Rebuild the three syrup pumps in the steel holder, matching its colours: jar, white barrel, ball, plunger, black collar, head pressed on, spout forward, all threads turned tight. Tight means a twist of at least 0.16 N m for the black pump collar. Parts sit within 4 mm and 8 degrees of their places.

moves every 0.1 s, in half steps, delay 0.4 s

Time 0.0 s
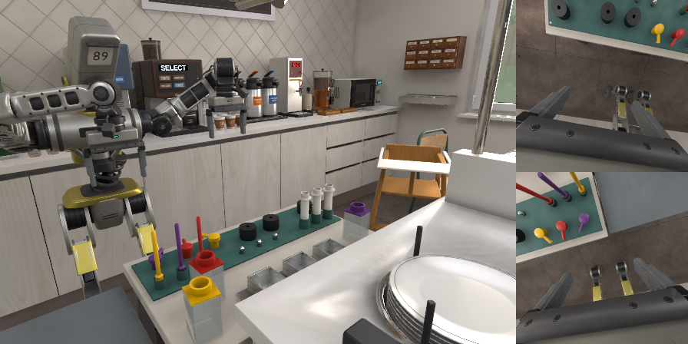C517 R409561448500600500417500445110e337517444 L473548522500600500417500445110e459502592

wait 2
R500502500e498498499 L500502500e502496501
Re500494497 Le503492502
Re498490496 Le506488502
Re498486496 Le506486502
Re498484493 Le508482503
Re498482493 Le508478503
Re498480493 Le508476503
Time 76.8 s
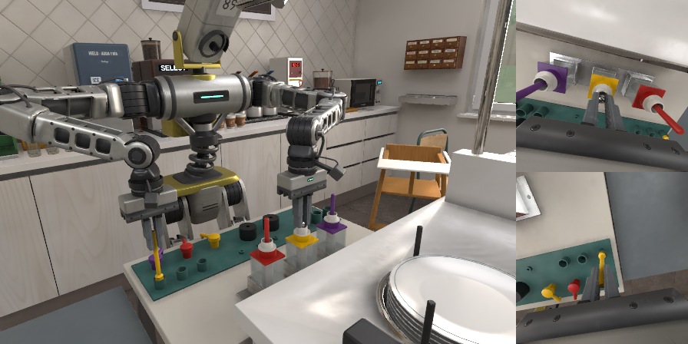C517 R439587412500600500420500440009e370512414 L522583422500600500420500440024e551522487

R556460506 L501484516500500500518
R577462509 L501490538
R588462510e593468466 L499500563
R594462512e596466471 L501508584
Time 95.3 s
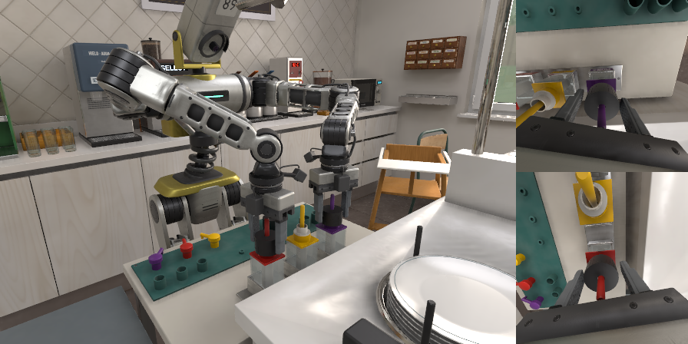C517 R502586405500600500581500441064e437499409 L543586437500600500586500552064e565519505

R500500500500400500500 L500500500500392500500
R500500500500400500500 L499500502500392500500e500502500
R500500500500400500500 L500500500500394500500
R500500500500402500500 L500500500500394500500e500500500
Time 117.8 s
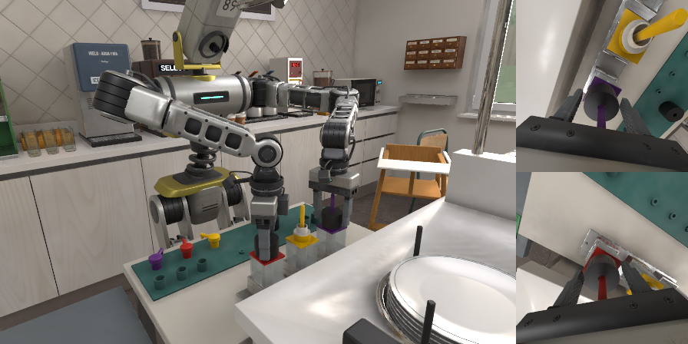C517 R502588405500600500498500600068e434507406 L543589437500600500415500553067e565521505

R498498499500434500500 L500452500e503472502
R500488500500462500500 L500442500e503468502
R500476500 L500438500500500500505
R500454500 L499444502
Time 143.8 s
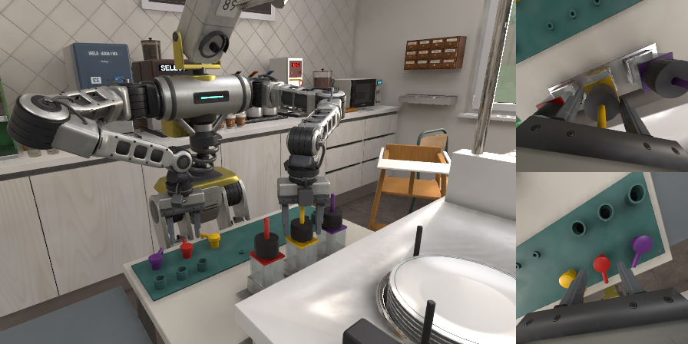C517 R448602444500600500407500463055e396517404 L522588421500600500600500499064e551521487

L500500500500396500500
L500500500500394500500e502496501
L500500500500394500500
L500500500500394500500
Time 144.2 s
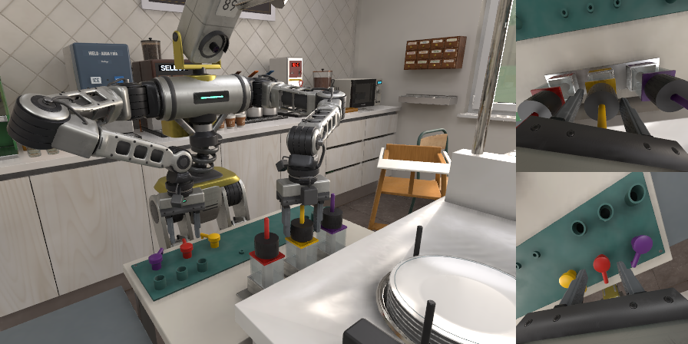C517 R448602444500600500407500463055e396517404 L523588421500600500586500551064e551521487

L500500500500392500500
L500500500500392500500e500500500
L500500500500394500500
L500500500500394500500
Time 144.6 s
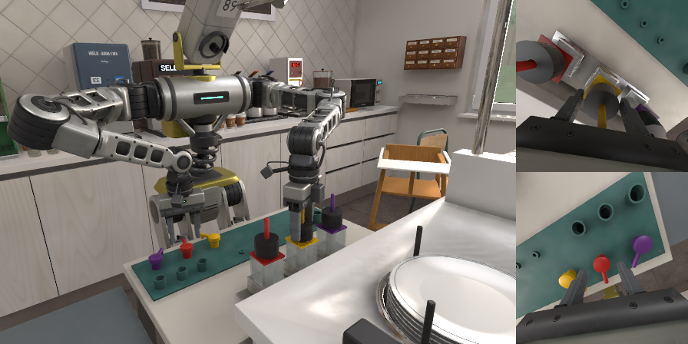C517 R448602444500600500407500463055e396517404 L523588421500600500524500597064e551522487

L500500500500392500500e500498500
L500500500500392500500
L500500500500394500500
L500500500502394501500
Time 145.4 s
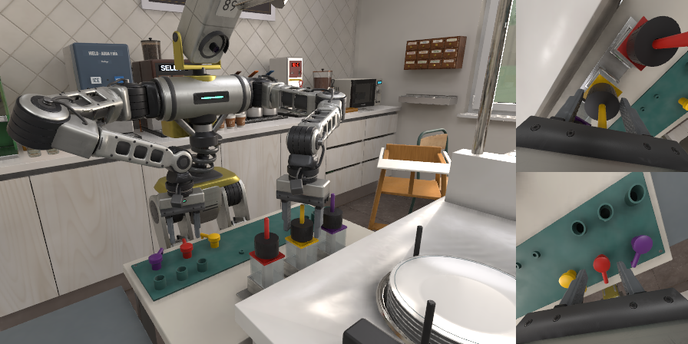C517 R448602444500600500407500463055e396517404 L523588421500600500402500522064e551523487

L500500500500394500500e500500500
L500500500500394500500
L500500500500392500500
L500500500500392500500
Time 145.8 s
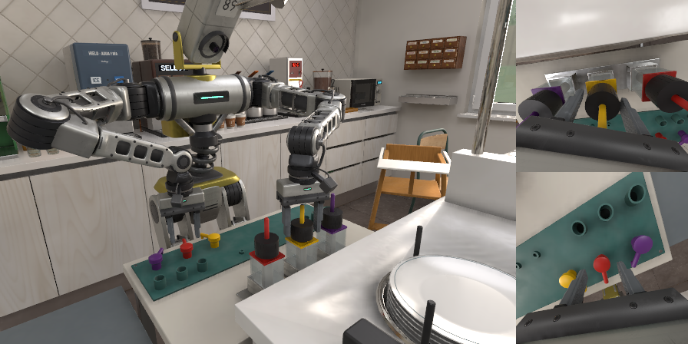C517 R448602444500600500407500463055e396517404 L523588421500600500411500455064e551524487

L500500500500394500500e502498501
L499500502500398500500
L500500500500412500500
L500500500500432500500
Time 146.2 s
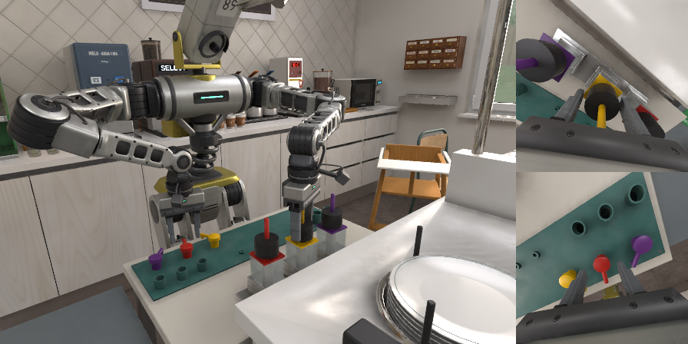C517 R448602444500600500407500463055e396517404 L523588421500600500470500405064e551525487

L500500500500460500500
L500500500
hold
hold
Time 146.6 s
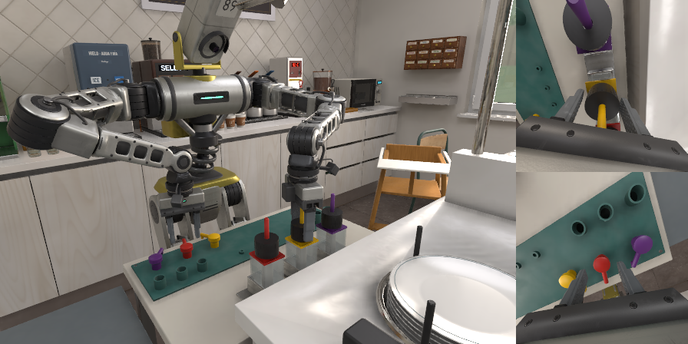C517 R448602444500600500407500463055e396517404 L523588421500600500538500408064e551525487

L500500500500500500481
hold
hold
hold
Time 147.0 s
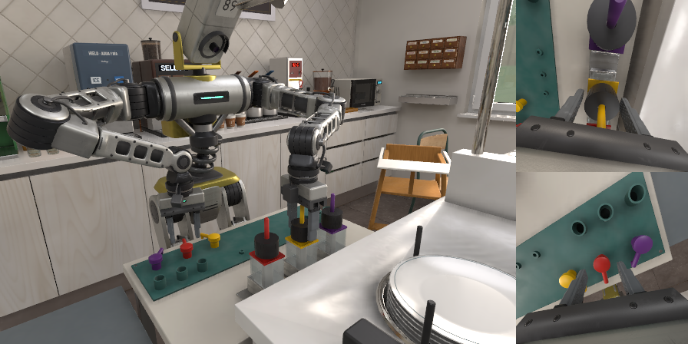C517 R448602444500600500407500463055e396517404 L523588421500600500548500413064e551525487

L500500500500516500500
L500500500500540500500
L500500500500566500500
L500500500500588500500e500490497
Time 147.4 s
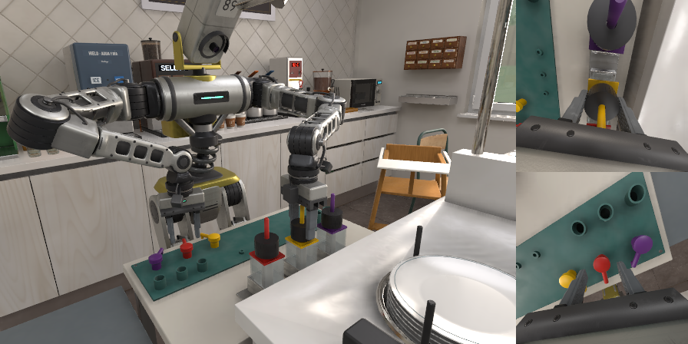C517 R448602444500600500407500463055e396517404 L523588421500600500549500413051e551525487

L500500500500602500500
L500502500500606500500
L500502500500608500500
L500502500500608500500e500494500
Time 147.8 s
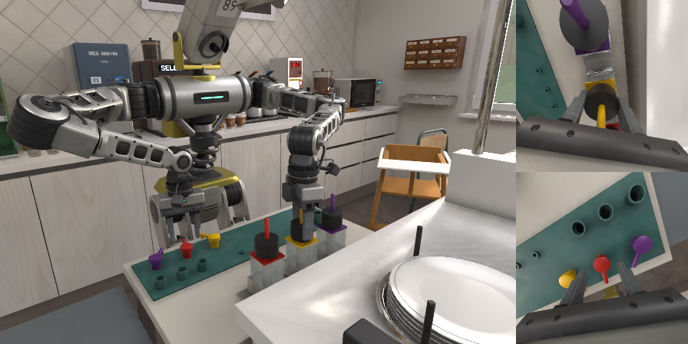C517 R448602444500600500407500463055e396517404 L523588421500600500505500400051e551524487

L500500500500606500500
L500500500500606500500
L500500500500608500500
L499500502500608500500e502494501
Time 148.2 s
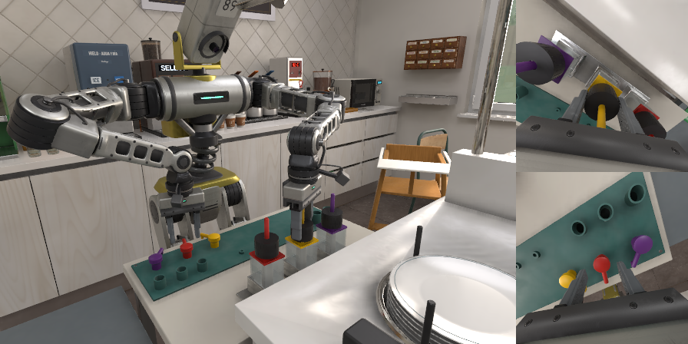C517 R448602444500600500407500463055e396517404 L523588421500600500432500426051e551524487

L502500501500606500500
L502502501500604500500
L502502501500606500500
L500502500500608500500e500494500
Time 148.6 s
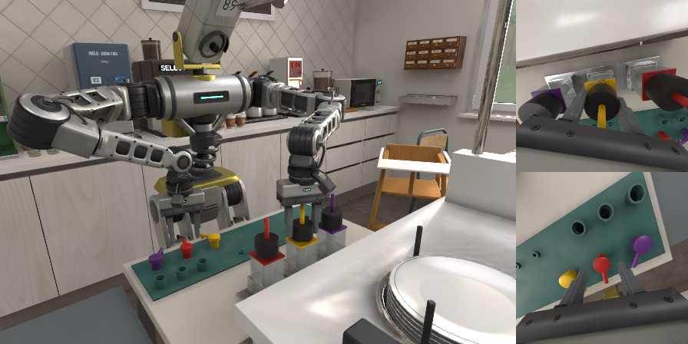C517 R448602444500600500407500463055e396517404 L522588421500600500400500497051e551523487

R500506500 L500502500500608500500
R500516500e499518502 L500502500500606500500
R500528500500502500500e499532504 L502502501500606500500
R500538500e499536504 L502502501500608500500
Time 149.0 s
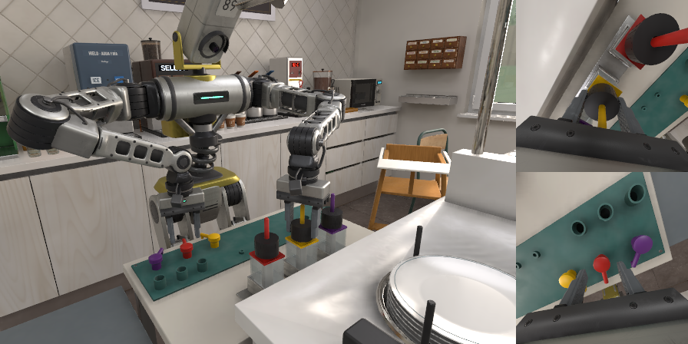C517 R448602444500600500407500463055e396517404 L522588421500600500427500569051e551523487

R500538500 L500502500500608500500
R502528501 L500502500500606500500
R501516498500500500485 L500502500500606500500e500498500
L500502500500606500500
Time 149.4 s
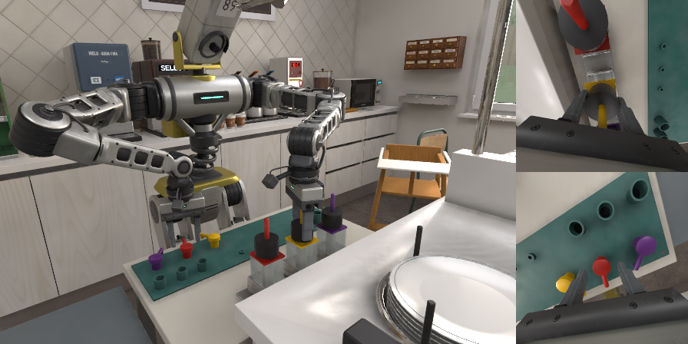C517 R448608444500600500407500464055e396522404 L522588421500600500498500600051e551522487

R500502500500500500470 L500502500500608500500
L500502500500608500500e500496500
L500502500500598500500
L501502498500582500500
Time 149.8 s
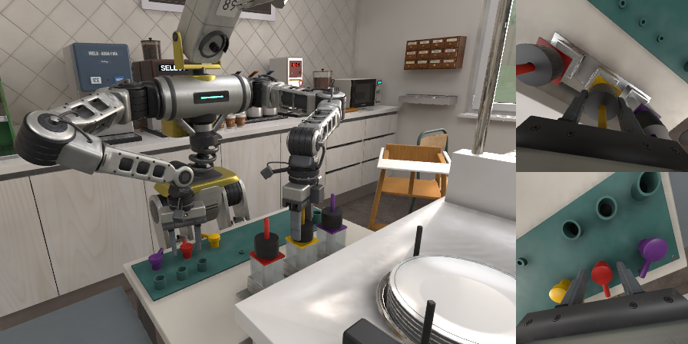C517 R448612444500600500407500464033e397525404 L522588421500600500576500565051e551522487

L500502500500558500505
L502502501500532500500
hold
hold
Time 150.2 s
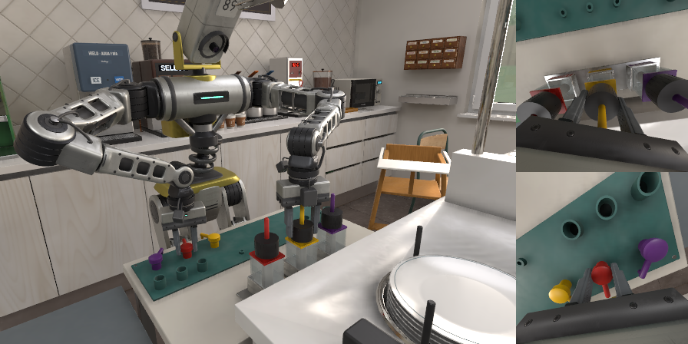C517 R448612444500600500407500464033e397525404 L522588421500600500600500508052e550521486

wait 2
L502502501500504500516
hold
L500500500
L498498499
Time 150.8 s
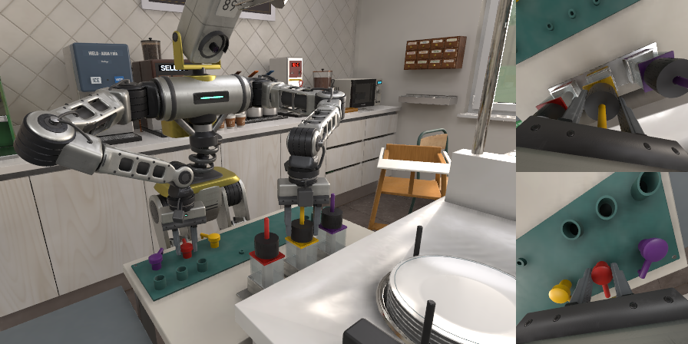C517 R448612444500600500407500464033e397525404 L522588421500600500600500500051e550522487

hold
hold
L500500500500486500500
L500500500500460500500
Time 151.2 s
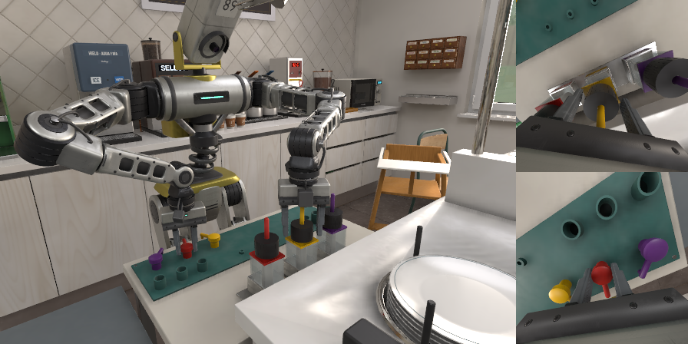C517 R448612444500600500407500464033e397525404 L523589421500600500600500499067e551522487

L500500500500434500500e500496500
L500500500500412500500
L500500500500400500500
L500502500500394500500e500502500
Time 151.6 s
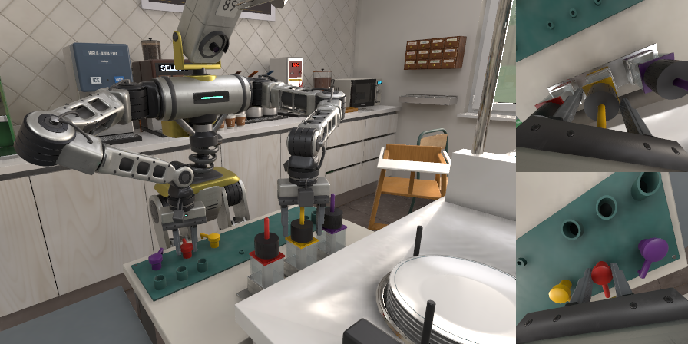C517 R448612444500600500407500464033e397525404 L523588421500600500599500512067e551522487

L500500500500394500500
L500498500500394500500
L500500500500394500500e500502500
L500500500500394500500
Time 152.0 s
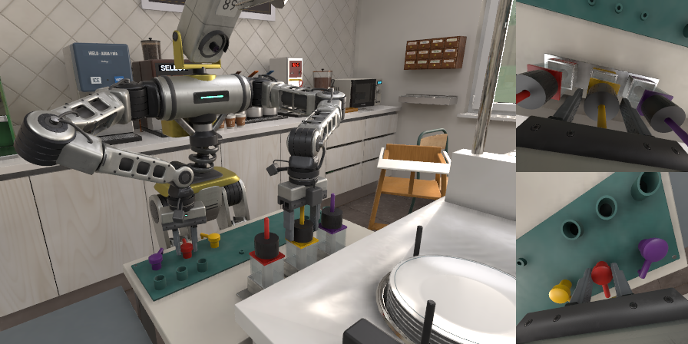C517 R448612444500600500407500464033e397525404 L523589421500600500567500574067e551522487

L500500500500396500500
L500500500500396500500e500498500
L500502500500394500500
L500500500500394500500
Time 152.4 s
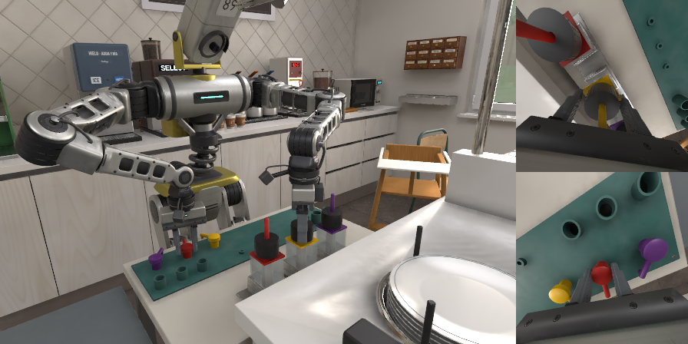C517 R448612444500600500407500464033e397525404 L523588421500600500495500600067e551522487

L500500500502394501500
L500500500502394501500e500498500
L499500502500404500500
L500498500500422500500
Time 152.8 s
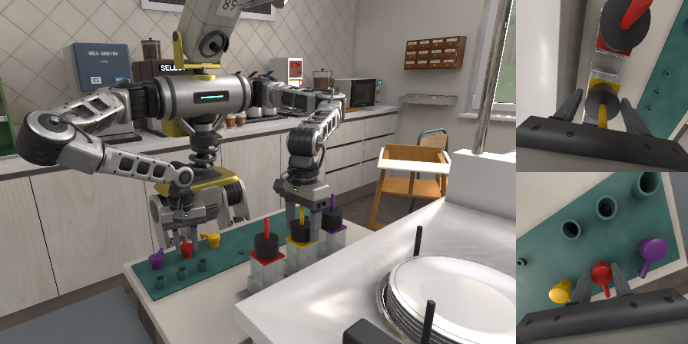C517 R448612444500600500407500464033e397525404 L523588421500600500426500568067e551523487

L500494500500446500500
L500486500
L500468500500494500500
L500448500
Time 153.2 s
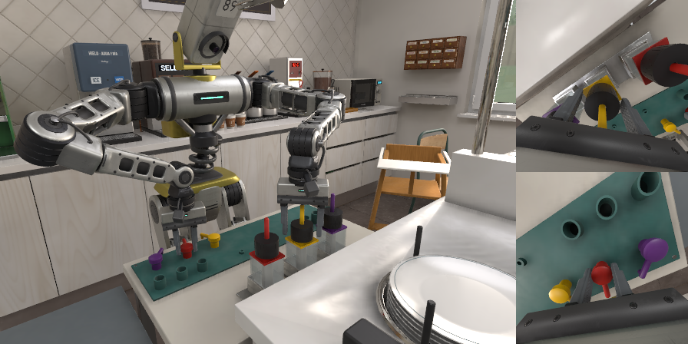C517 R448612444500600500407500464033e397525404 L523588421500600500400500499067e551523487

R500494500 L500436500
R500482500 L500432500e503464500
R500460500500498500500 L499442502500498500500e503464500
R500438500 L494460508500492500500
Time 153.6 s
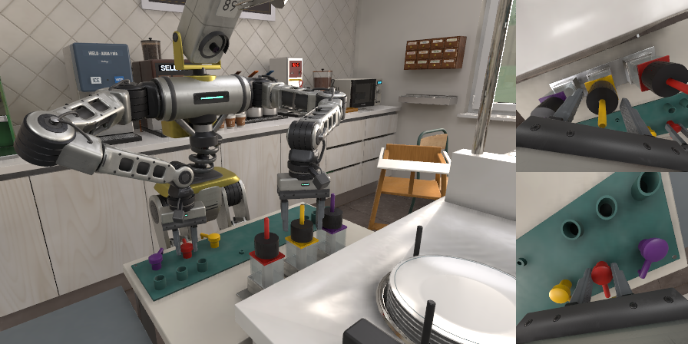C517 R448612444500600500407500464033e397525404 L523582421500600500400500493067e551520487

R506422495500496500500 L485482519500484500500
R519414485499494502500 L477500533500476500500
R535418474499492502500 L467518545500470500500
R553426465500490500500 L457532558502468501500
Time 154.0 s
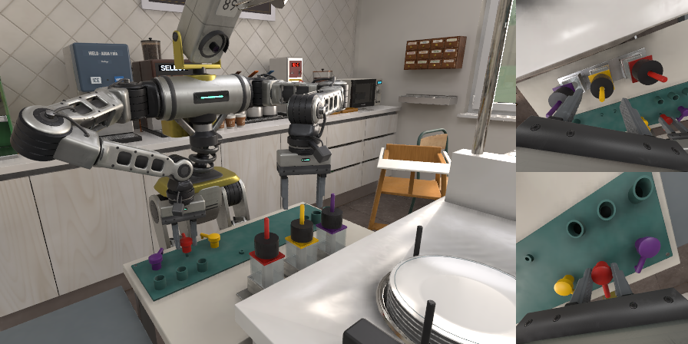C517 R448602444500600500407501463033e395520404 L522569422500600500401500489067e552514488

R564436456500490500500 L451540566502466501487
R569444450500492500500e541462496 L449542566500464500500e516516515
R573452448500492500500e545470497 L450542565500464500500
R576456445500490500500e547474498 L451542566500464500500
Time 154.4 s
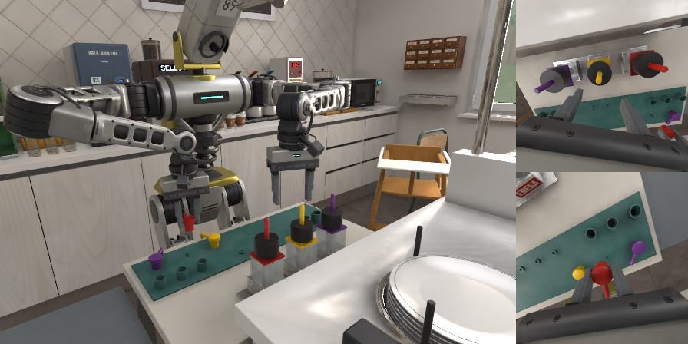C517 R457584437500600500410500457033e396510404 L514573433500600500405500467066e556515491

R576460445500490500500 L450544568502462501500
R577460446500492500500 L450544568502464501500
R577462446498492499500 L449544566500464500500
R577464443498490499500 L450544565500464500500
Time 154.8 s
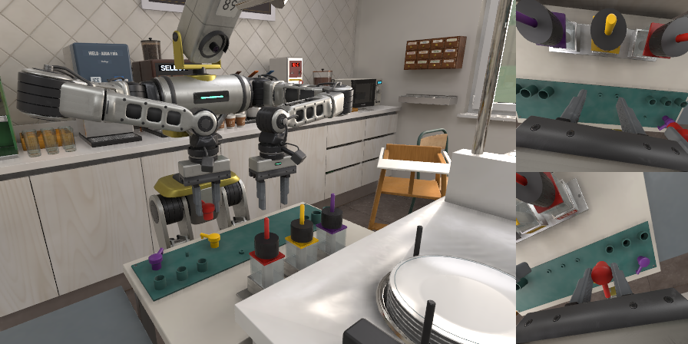C517 R473574426500600500413500451033e405503403 L503583448500600500418500443054e558519494

R573466445500492500500 L452544562502466501500
R569468450500492500500 L457540558502466501500
R560474458498492499500 L466534547500468500500
R545486469498494499500 L476530534500472500500e488526499
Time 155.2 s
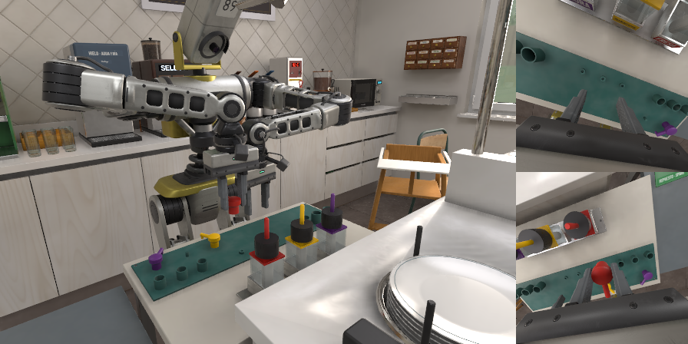C517 R489566414500600500417500445033e417501404 L492592462500600500435500424054e557527494

R528496481498496499500 L485524519500480500500
R512504491 L494516508500490500500
R502508497 L499510502
R498508499 L501508498
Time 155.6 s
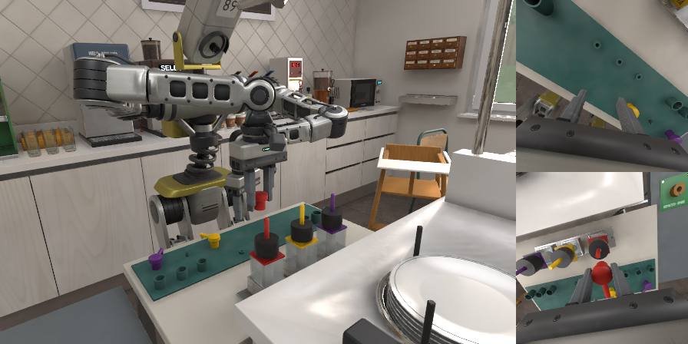C517 R501561406500600500419500441033e428500406 L486600471500600500454500411054e554535493

R500506500
R500504500 L500502500
L500502500
hold
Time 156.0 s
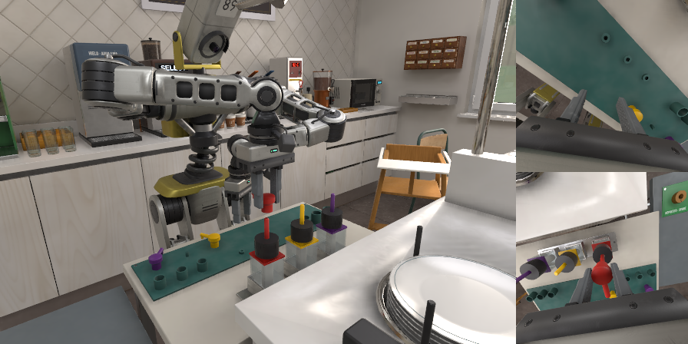C517 R502562405500600500420500440033e430501406 L485602471500600500456500410054e553537494

hold
hold
R499510502 L489492494
R497520500 L477488484
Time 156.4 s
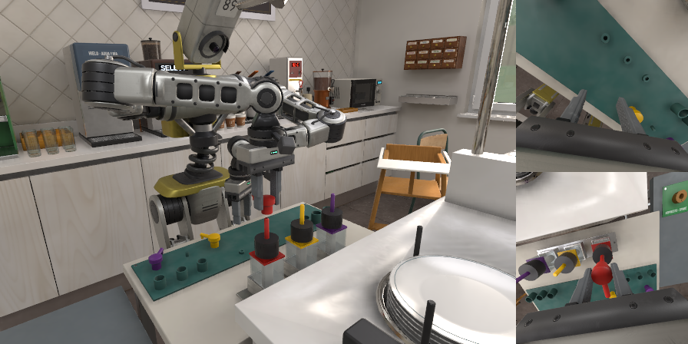C517 R502563405500600500420500440033e430501406 L485602471500600500456500410054e553537494

R497524500 L454498464
R498526499 L434510449
R498530499e503506500 L426516445e426514448
R500534500 L432520450e429512458
R500536500 L454530464e450516476
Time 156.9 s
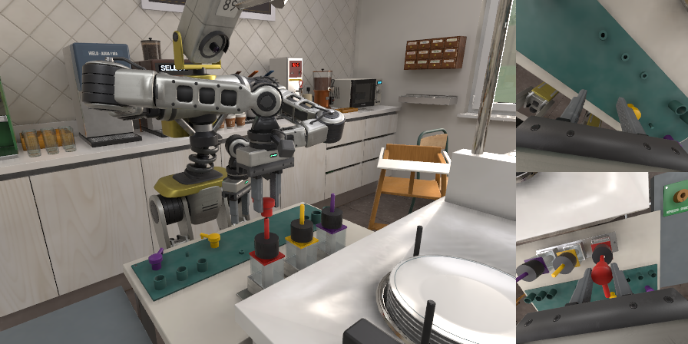C517 R501566405500600500420500440033e430503406 L482601469500600500456500410054e548538489

R498542499 L475538480e471518492
R498538499 L492536491
L498530496
L502518497
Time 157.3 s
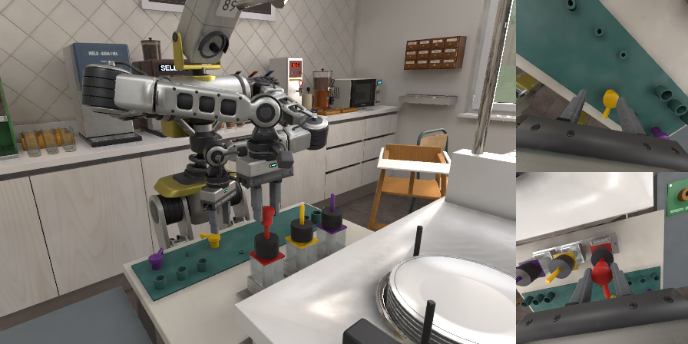C517 R502570406501600499420500441033e430504406 L467605458501600500456501410054e534541480

hold
hold
L502500497502500501485
hold
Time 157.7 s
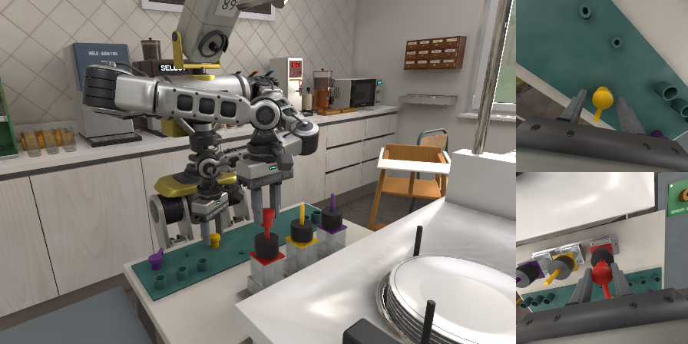C517 R502570405501600499420500441033e430504406 L465612457501600500456500410054e531544481

L502500497500500500500
hold
hold
L502500497500500500484
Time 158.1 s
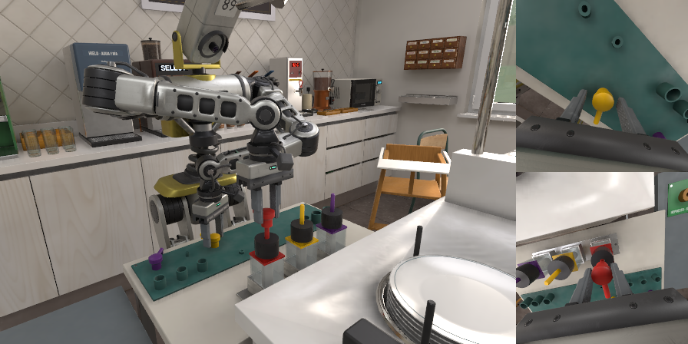C517 R502570405501600499420500441033e430504406 L465612457500600500456500410041e532544481

hold
hold
L501502498502500501500
hold
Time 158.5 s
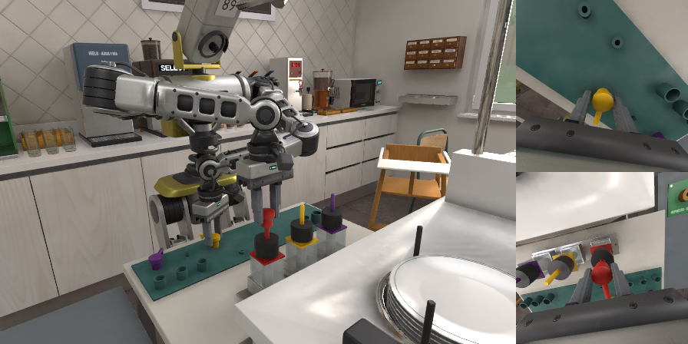C517 R502570405501600499420500441033e430504406 L465612457500600500456500410033e532544481

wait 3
L502500497
R497536500
R497530500
R497520500
R497512500
R497504500
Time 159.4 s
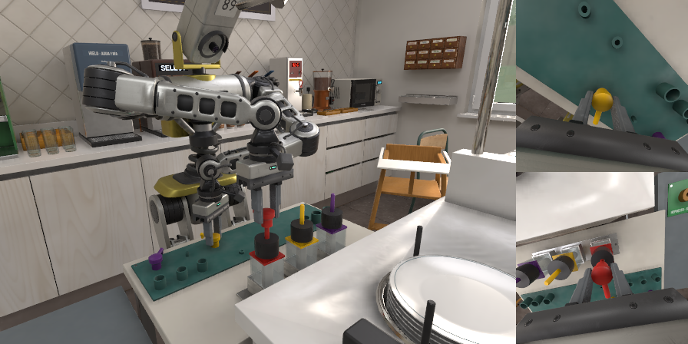C517 R502570405501600499420500441033e430504406 L465612457500600500456500410032e532544481

R499502502
R499502502502500501516
hold
hold
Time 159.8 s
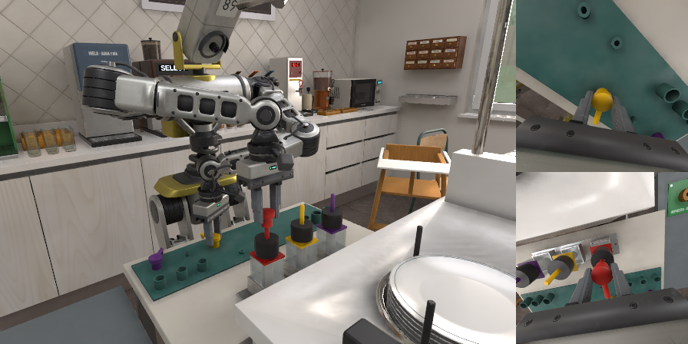C517 R501570405501600500420500440033e430504406 L465612457500600500456500410032e532544481

hold
hold
hold
R501498498
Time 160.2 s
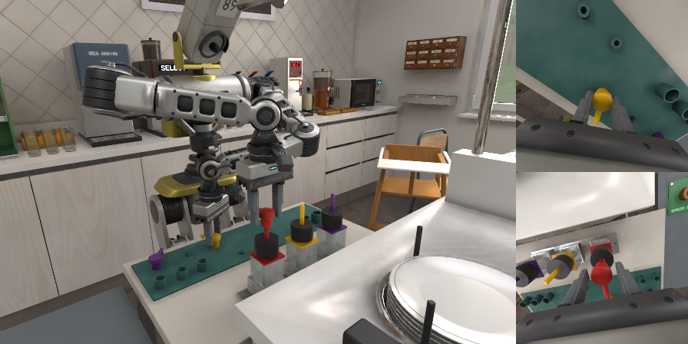C517 R501571406500600500420500440049e430504406 L465612457500600500456500410032e532544481

R501486498
R500472500500500500506
R492460501500504500500
R482456504500510500500
R459468511500514500500
R432488516500516500500
R411508517500518500500
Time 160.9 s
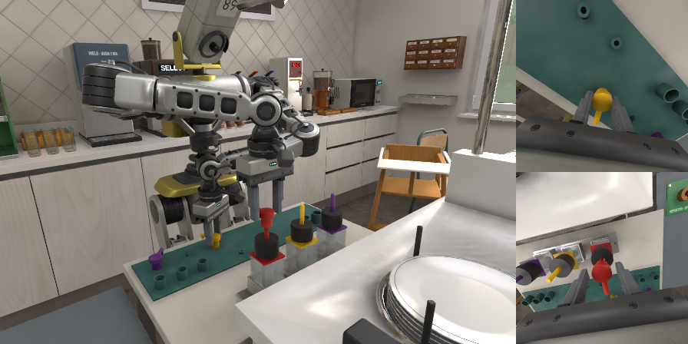C517 R501566406500600500420500441055e429501406 L465612457500600500456500410032e532544481

R401520520500520500500 L500500500
R396528523502522501500 L500488500
R396530523502522501500 L500472500
R398532524502522501500 L500448500500504500500
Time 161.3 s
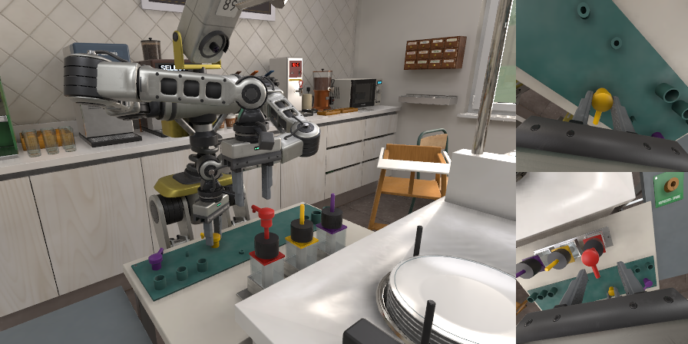C517 R490561408501600500414500450055e416499404 L465612457500600500456500410032e532544481

R399534523500522500500e407514522 L503430500500508500500
R399536523499522502500 L515418491500510500500
R399536523502522501500 L530414480500512500500e526446495
R399540523502522501500 L548420471500514500500
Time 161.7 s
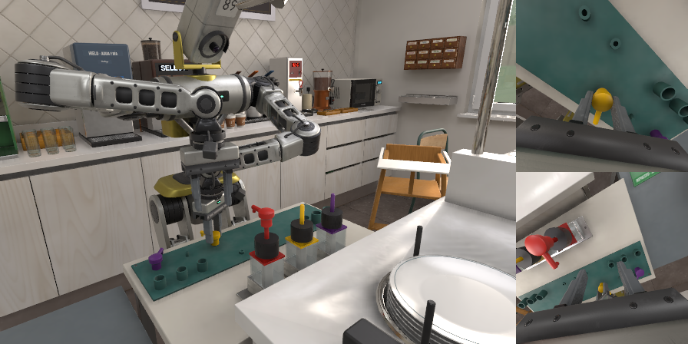C517 R465568413501600500406501466055e394502405 L465606456500600500455500411032e533541480

R402546522502522501500 L562430462500516500500
R407552522499522502500 L572442457501516498500
R414560519499522502500 L578452452501516498500
R429572516500520500500 L579458450500516500500
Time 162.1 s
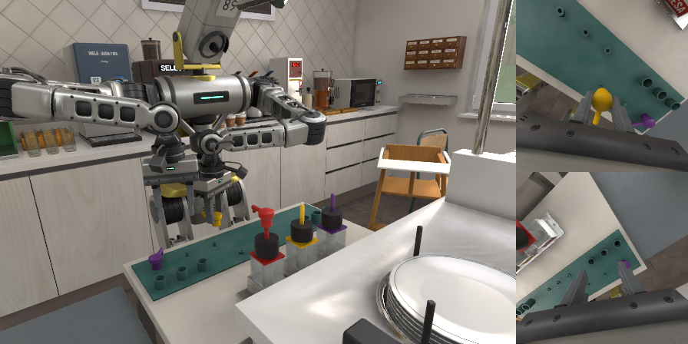C517 R446575418501600500402501481055e372508413 L470590454500600500448500414032e538531479

R449576511502518501500 L581460451500516500500
R471566505502516501500 L582460450500516500500
R487552500500516500500 L582462450500516500500
R497532500 L584462451498516499500e517472513
